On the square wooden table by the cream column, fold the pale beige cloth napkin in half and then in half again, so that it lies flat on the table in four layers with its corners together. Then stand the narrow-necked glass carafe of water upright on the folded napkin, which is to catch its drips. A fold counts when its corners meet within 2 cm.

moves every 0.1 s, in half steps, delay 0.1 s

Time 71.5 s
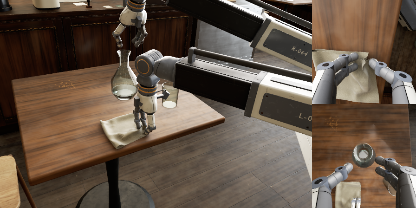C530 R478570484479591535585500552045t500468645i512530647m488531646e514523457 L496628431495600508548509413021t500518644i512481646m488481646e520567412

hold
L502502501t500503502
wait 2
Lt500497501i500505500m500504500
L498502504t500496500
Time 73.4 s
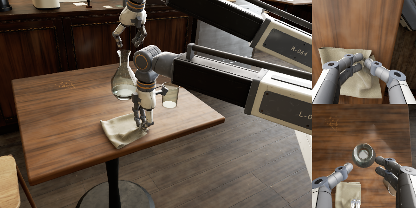C530 R478570484479591535585500552045t500468645i512530647m488531646e514523457 L494625432495600508548510413003t500510644i512490646m488489646e518564413

L493514510
Li500496501
hold
Lm500499500
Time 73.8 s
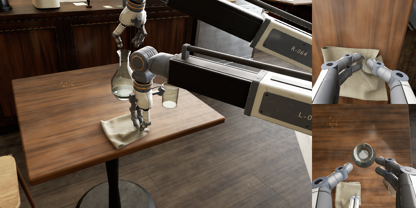C530 R478571484479591535585500552045t500468645i512530647m488531646e514523457 L492627435495600508548509413011t500515645i512487646m488487647e516566415

hold
Lt500499500i500501500m500501500
L502490496498500499500t500495500i500505500m500505500
L502478492496500498500
L501476489496500498500t500495500i500505500m500505500
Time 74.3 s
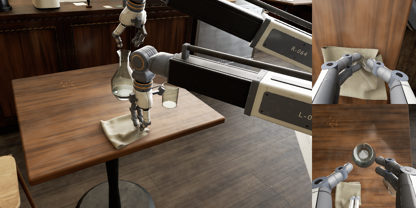C530 R478571484479591535585500552045t500468645i512530647m488531646e514523457 L493626434496600507548509413008t500513646i512488647m488488647e516565415

L502482490t500495500i500505500m500505500
L503492493t500495500i500505500m500505500
L503496495t500495500i500505500m500506500
Lt500495500i500506500m500506500
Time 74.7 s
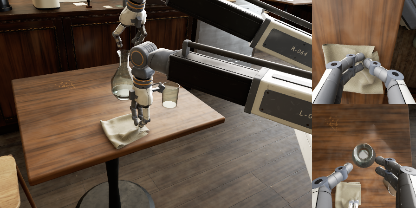C530 R478571484479591535585500552045t500468645i512530647m488531646e514523457 L493623432496600506548507412000t500507646i512494647m488494647e516563414

Lt500495500i500506500m500506500
L508496497500510500500t500496498i500503499m500504498
L514496493499524502500t500491496i500506497m500509496
L520496490499534502500t500486493i500509495m500513494
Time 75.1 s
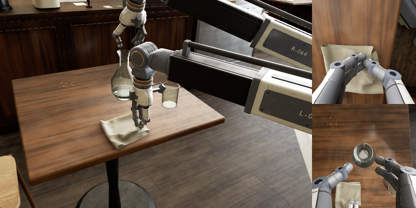C530 R478571484479591535585500552045t500468645i512530647m488531646e514523457 L493623432497600506544507410000t500507647i512497647m488495648e516563414

L523500489499538502500t500486493i500510495
L523504489499540502500i500509496
L522508486498540504500
L519510487498538504500
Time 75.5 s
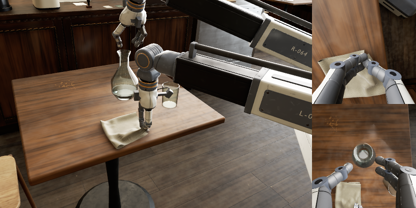C530 R478571484479591535585500552045t500468645i512530647m488531646e514523457 L498624430497600507518507402000t500505646i512499646m488495648e520563412

L515512487499538502500
L510512492499530502500
L504512495499518502500
L503508499
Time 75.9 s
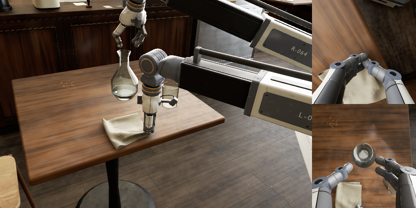C530 R478571484479591535585500552045t500468645i512530647m488531646e514523457 L500627428497600506494506400000t500505646i512499646m488495648e523566409

hold
hold
L500498500t500487494i500507496
L500496500t500496497i500499499m500504497
L500494500t500511499i500488500m500489498
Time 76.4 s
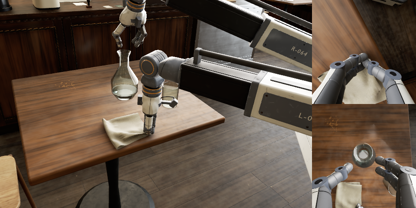C530 R478571484479591535585500552045t500468645i512530647m488531646e514523457 L500628428496600506492506400000t500505646i512499646m488495648e523566409

L500492500t500520499i500482500m500484498
L502490501t500521500i500485500m500480499
L503486499i500484501
L503478499t500505501m500492501
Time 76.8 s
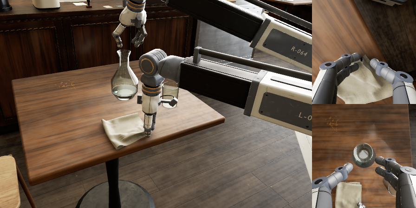C530 R478571484479591535585500552045t500468645i512530647m488531646e514523457 L500627428496600506493506400025t500524645i512484646m488480646e523566410

L501468498t500501500
L501460498
L501460498
L502472501m500501500
